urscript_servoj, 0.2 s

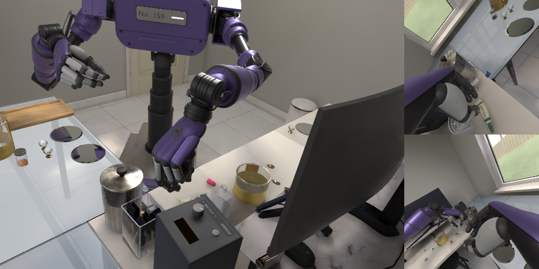R joints 23 34 -5 137 59 -67 72, 650 -166 305, 9 90 -42, 100 -9 2, 23, tips 26 57 218, 41 107 219, 11 106 219, -17 70 115, -37 68 104. L joints 82 17 -61 54 68 -77 -27, 999 210 110, -2 27 -96, -56 79 24, 23, tips 26 -57 218, 42 -106 219, 11 -107 220, -17 -70 115, -38 -68 104. Torso joints 375. Camera 1797 235 806, -85 3 -53, -4 99 11
servoj([0.3977, 0.5878, -0.0835, 2.3834, 1.0251, -1.1712, 1.2561]) # right
rq_move(220) # right
set_thumb([0.026, 0.057, 0.218]) # right
set_index([0.041, 0.107, 0.219]) # right
set_middle([0.011, 0.106, 0.219]) # right
set_ring([-0.017, 0.070, 0.115]) # right
set_little([-0.037, 0.068, 0.104]) # right
servoj([1.4319, 0.2982, -1.0682, 0.9438, 1.1885, -1.3480, -0.4748]) # left
rq_move(220) # left
set_thumb([0.026, -0.057, 0.218]) # left
set_index([0.042, -0.106, 0.219]) # left
set_middle([0.011, -0.107, 0.220]) # left
set_ring([-0.017, -0.070, 0.115]) # left
set_little([-0.038, -0.068, 0.104]) # left
set_torso([0.375])

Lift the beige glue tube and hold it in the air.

servoj([0.3980, 0.5878, -0.0836, 2.3823, 1.0276, -1.1702, 1.2545]) # right
set_thumb([0.026, 0.057, 0.217]) # right
set_little([-0.037, 0.069, 0.103]) # right
servoj([1.4504, 0.2475, -1.0864, 0.8723, 1.1807, -1.3430, -0.5642]) # left
set_index([0.041, -0.106, 0.220]) # left
set_middle([0.011, -0.106, 0.220]) # left
set_ring([-0.018, -0.070, 0.116]) # left
set_little([-0.037, -0.068, 0.104]) # left
